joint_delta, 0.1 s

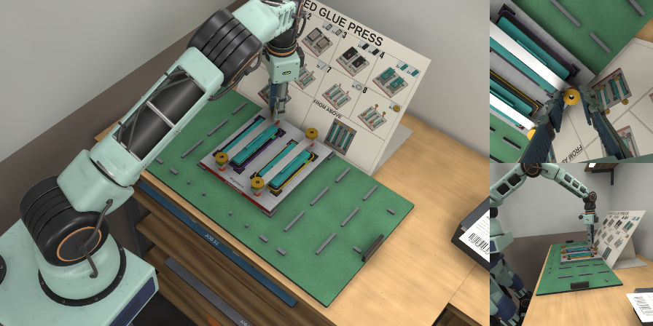R joints 20 56 32 73 -31 59 -122, 640 -18 80, 0 0 -100, 66 75 0, 29. Torso joints 414. Base. Camera -250 -516 1137, 52 34 -78, 56 -83 1

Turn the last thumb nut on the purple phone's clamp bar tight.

R467484438503560481758471 B500500500
